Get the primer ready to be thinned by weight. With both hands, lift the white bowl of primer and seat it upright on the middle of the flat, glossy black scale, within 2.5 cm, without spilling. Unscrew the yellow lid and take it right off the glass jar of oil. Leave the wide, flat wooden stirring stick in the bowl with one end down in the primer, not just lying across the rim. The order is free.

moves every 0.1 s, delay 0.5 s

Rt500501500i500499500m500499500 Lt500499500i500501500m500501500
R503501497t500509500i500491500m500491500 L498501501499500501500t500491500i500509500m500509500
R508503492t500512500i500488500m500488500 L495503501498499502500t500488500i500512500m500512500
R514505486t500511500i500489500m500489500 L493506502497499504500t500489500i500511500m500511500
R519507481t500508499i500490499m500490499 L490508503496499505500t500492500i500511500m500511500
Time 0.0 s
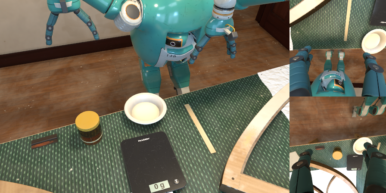C546 R441599415500600501596500527126t500425646i512574647m488574647e417566481 L557617413500600499404500473126t500575645i512426647m488426647e621572448

R524508477t500506500i500489500m500489500 L487509503495498506500t500493500i500511500m500511500
R527509474t500506500i500489500m500489500 L485510504494497508500t500494500i500511500m500511500
R528510473499490497500t500506500i500488500m500488500 L484511505494497508500t500494500i500511500m500511500
R528510473497474494500t500507500i500489500m500489500 L484511505494498508500t500494500i500511500m500511500
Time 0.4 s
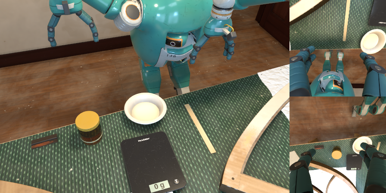C546 R444600412500600501596500527111t500435646i512563647m488563647e417566479 L555618414498600497404497472112t500565646i512436647m488436647e621573448

R527510473494464492500t500508500i500489500m500489500 L484512504494498508500t500493500i500511500m500511500
R527510473492460491500t500509500i500488500m500488500 L485512504494498508500t500492500i500511500m500511500
R527510473491459492500t500509500i500488500m500488500 L485512504494498508500t500491500i500512500m500512500
R527511474490459493500t500509500i500489500m500489500 L485512504494498508500t500491500i500512500m500512500
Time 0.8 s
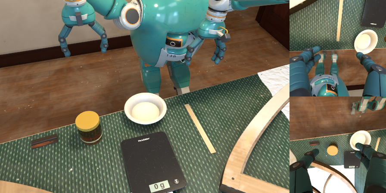C546 R454604402500600501596499529090t500443646i512551647m488551647e419566467 L549622415488599488406485470091t500557646i512449647m488449647e624574448

R527515475488459493500t500509500i500495500m500495500 L485514503495498509500t500491500i500505500m500505500
R526519478487459493500t500511500i500496500m500496500 L486515502495498509500t500490500i500505500m500505500
R521526485486460494500t500512500 L486515502494498508500t500489500
R514533495484461494500t500504499i500494499m500494499 L487515502494498508500t500496499i500505499m500505499e501506498
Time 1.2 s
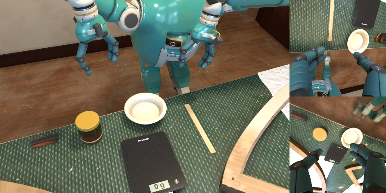C546 R466608392511599497572494569071t500451646i512539647m488539647e422568456 L542627416479596480409473469072t500550646i512460647m488460647e626577448

R504536506482462495500t500513496i500487497m500487497 L488516501495498509500t500486496i500512497m500512497
R496535515481463495500t500505499i500497499m500497499 L489517500495498509500t500496499i500503499m500503499
R492534520481463496500t500501501i500504501m500504501e463583508 L490518499495498508500t500488497i500506498m500506498
R489533523480463497500e473585513 L490518498495498508500t500502501i500494501m500494501
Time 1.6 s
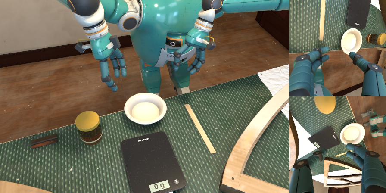C546 R478614381525596493518503598050t500463646i512530647m488530647e425569449 L535633417468590471414459469052t500538646i512470647m488470647e627581447

R487530524479466498500i500504501m500504501e482579520 L492518498495498508500
R488528523479468498500 L493517498495498508500t500505502
R489526520481472499500 L494515498496499507500
R491523517483476499500 L496514497498499504500
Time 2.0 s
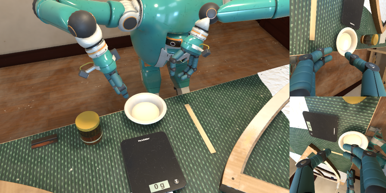C546 R481631384542590487457533584030t500474644i512522645m488522645e413589449 L529641417457581461422445471032t500527644i512478645m488478645e628585445

R493519515485479499500 L497511498
R493516513487483500500 L497510498
R494513510489487500500 L497508498499500500500
R496510507492490500500 L498506498
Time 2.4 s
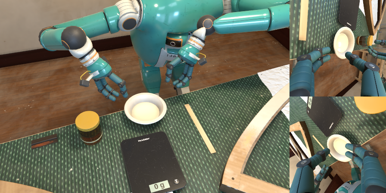C546 R475644394553583482426556538039t500471646i512527647m488527647e404624457 L525648416449573454430434474038t500528645i512473646m488473646e629594443

R498506505495493500500
L500501499
hold
hold
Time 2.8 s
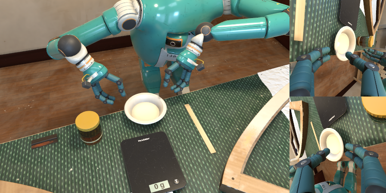C546 R472651400559578480421561506039t500471646i512527647m488527647e404642467 L524653415448571453431432474039t500529645i512473646m488473646e628601441

R508511497t500501500i500499500m500499500 L494510493
R516522494t500505499i500496499m500496499 L487520486t500495499i500503500m500503500e486514493
R519525493t500501500i500499500m500499500 L484523483t500498500i500502500m500502500e485515493
R519523494t500501500 L485522485t500495499i500504500m500504500e485515494
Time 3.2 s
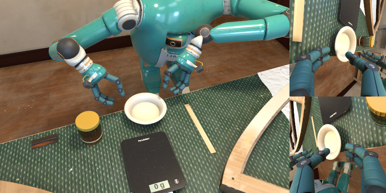C546 R471653402562576480422562492039t500471646i512527647m488527647e405647470 L523654414448571452431432474039t500529645i512473646m488473646e627602441

R515519496 L488517489500500501500t500501501i500500501m500500501e486512495
R510513497 L491512493e492509497
R505505498 L495505496500500500500i500499500m500499500e494505498
R501501500 Lt500501500
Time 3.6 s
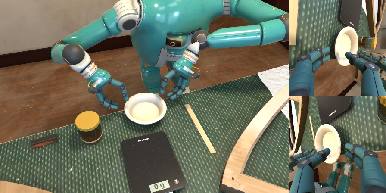C546 R476660401562576481422562492034t500474645i512525646m488525646e406648470 L520660410448571452431432474036t500526645i512474646m488474646e624605439

hold
Rt500504500i500496500m500496500 Lt500495500i500504500m500504500
Rt500505500i500495500m500495500 Li500505500m500505500
Rt500505500i500495500m500495500 Lt500495500
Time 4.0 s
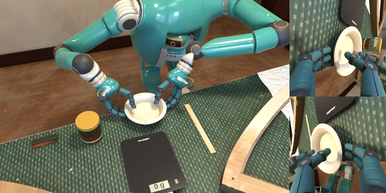C546 R482666399562576481422562492035t500474645i512526647m488526647e408651468 L515666405447571453432432474035t500526646i512475647m488475647e619611437

Rt500505500i500495500m500495500 Lt500494500i500505500m500505500
Rt500505500i500495500m500495500 Lt500494500i500505500m500505500
Rt500505500i500495500m500495500 Lt500494500i500505500m500505500
Rt500505500i500495500m500495500 Lt500494500i500505500m500505500
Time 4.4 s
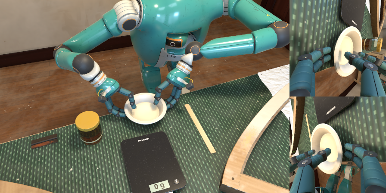C546 R482667399562576480422562492031t500475645i512524647m488524647e408651468 L515667405448571453431432474031t500524646i512476646m488476646e618611437

Rt500505500i500495500m500495500 Lt500494500i500505500m500505500
Rt500505500i500495500m500495500 Lt500494500i500505500m500505500
Rt500505500i500495500m500495500 Lt500494500i500505500m500505500
Rt500505500i500495500m500495500 Lt500494500i500505500m500505500
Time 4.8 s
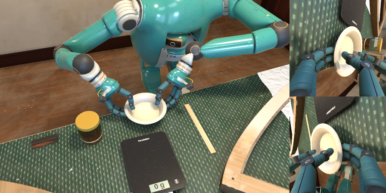C546 R482667399562576480422562492019t500482645i512518647m488518647e408651468 L515667405447571453431432474018t500517646i512482646m488482646e618611437

Rt500505500i500495500m500495500 Lt500500499i500505500m500505500
Rt500503500i500494500m500494500 Li500505500m500500499
Rt500502499i500498499m500498499 Lt500496499i500501500m500502499
Rt500507496i500495497m500494497 Lt500490497i500503498m500505498
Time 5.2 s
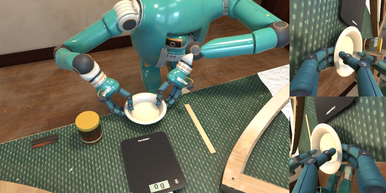C546 R482667399562576480422562492008t500488645i512512647m488512647e408651468 L515667405447571453431432474006t500511646i512488647m488488647e618611437

Rt500512494i500492496m500491495 Lt500485494i500507496m500510497
Rt500514493i500491496m500490495 Lt500483492i500510495m500513495
Ri500491496m500489495 Li500510495
Rt500514493
Rt500515493
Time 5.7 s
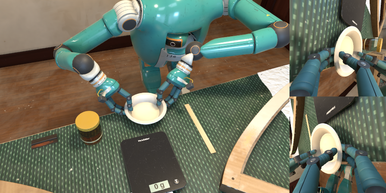C546 R482667399562576480422562492001t500491646i512508647m488509647e408651468 L515667406448571453431432474002t500509646i512493647m488490647e618611437

hold
R500499500m500489495 L501499500
R501493499t500514493 L502493499
R502486498 L503486498
R504480496 L505480496
R506477491 L507477491
R509479481 L510479481e510480505
R512482471 L513482471e508482505
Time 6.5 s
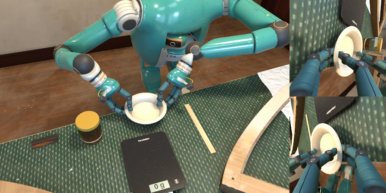C546 R482666399562576481422562492000t500492645i512506646m488508646e408651467 L515667405448571453431432474000t500507646i512494646m488490647e618611437

R511488465 L512488465e505491503
R508494462 L508494462e499497500
R504496460499501500500 L504496460e493497498
R500497461 L500498461
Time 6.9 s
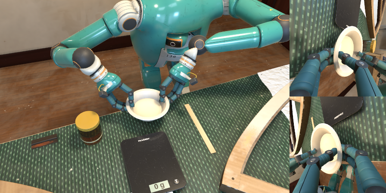C546 R485658396562576481422561492000t500492645i512506646m488508646e408647462 L517658402447571453431432474000t500507646i512493646m488490647e621606438

R497498461 L497498461
R495499461 L495500462
R494500461 L494500461
R494501462 L494501462
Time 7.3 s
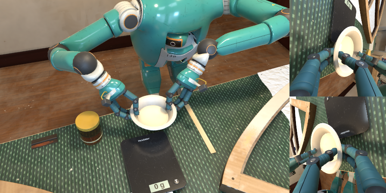C546 R489654380562576481421561492000t500492645i512506646m488508646e411639448 L522654387448571453431432474000t500507646i512493646m488490647e622600439

R494504466 L494505467
R495508472 L495508472
R497513481 L497513480
R498515488 L498516488
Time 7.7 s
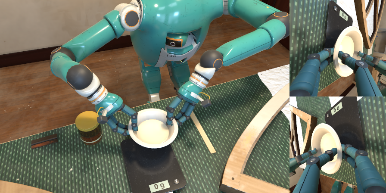C546 R488653363561576480421561492000t500492645i512506646m488508646e418636437 L521653369448571453431432474000t500507646i512493646m488490647e615602436

R499514494 L499514495
R500511498 L499511498
R500507500 L500508500
R500504500 L500504500500500501500
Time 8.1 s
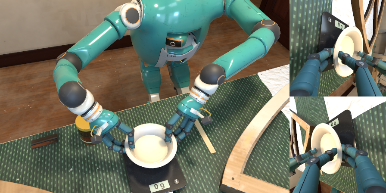C546 R486656349561576480421561492000t500492645i512506646m488508646e426635427 L519656355448571453431432474000t500507646i512493646m488490647e605608434

R500503500 L500502500
L500503501
hold
R500501500 Li500508496m500513494
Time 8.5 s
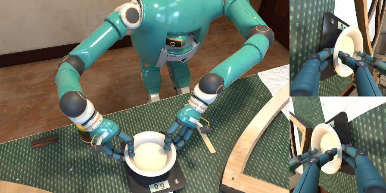C546 R486661346561576480421561492000t500492645i512506646m488508646e428638426 L519661353448571453431432474000t500507646i512493646m488490647e601613433

hold
hold
Rt500511495i500494498m500491497 L500503500t500488494i500506497m500510496
Rt500504498i500498499m500497499 Lt500496498i500502499m500503499
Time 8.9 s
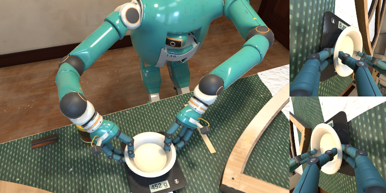C546 R486663346561576480421561492000t500492645i512506646m488508646e428638427 L519662353447570452432432474000t500507646i512494646m488490647e602614433

R500500500500500499500t500499500i500501500m500501500 Lt500501500i500499500m500499500
Rt500498500i500502500m500502500 Lt500502500i500498500m500498500
R501500500t500497500i500503500m500503500 Lt500502500i500496500m500496500
Rt500496500i500504500m500504500 Lt500503499i500495500m500495500
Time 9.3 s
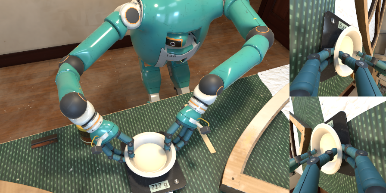C546 R486663346561576480421561492000t500492645i512506646m488508646e428638427 L519662353447570452432432475000t500507646i512494645m488491646e602614433

R500500500t500488500i500512500m500512500 Lt500513499i500487501m500488500
Rt500487500i500514500m500512500 Lt500516499i500487501m500488500
Lt500511500i500489501m500492500
Rt500495500
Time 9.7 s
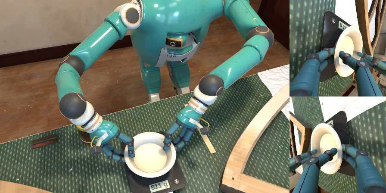C546 R486663346562576480422562492002t500490645i512509647m488510647e428638427 L519663353447571453432432474003t500510646i512492645m488489646e602614433

Rm500502500 Lm500499500
Rt500499500
R499499500 L500499501
R497495501e500500500 L503496503
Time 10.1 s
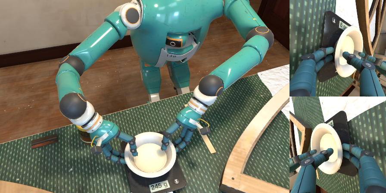C546 R486663346562576480422562492025t500479645i512520646m488521647e428639427 L519663353447571453432432474027t500523645i512480646m488478646e602614433

R493490503e498498501 L507491506
R487484505 L512485509
R482477507t500495500i500504500m500504500 L515480512t500504500i500496500m500496500
R481464510495499499500t500487500i500513500m500513500 L515479513t500512500i500487500m500487500
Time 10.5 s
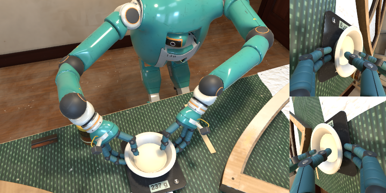C546 R486663346562576480422562492031t500475645i512524646m488524647e428639427 L519663353447571453432432474032t500525646i512477647m488476647e602614433

R480454513488497499500t500480500i500520500m500521500 L513482513500501499500t500520500i500479500m500480500
R476460520482495499500t500475500i500525500m500525500e474495530 L511484513498504496500t500525500i500474500m500475500e513483505
R474472526478495498500t500473500i500527500m500527500e473509540 L509485512496508493500t500525500i500474500m500474500
R472483530475495499500i500522500m500521500e477524546 L508487513495513488500
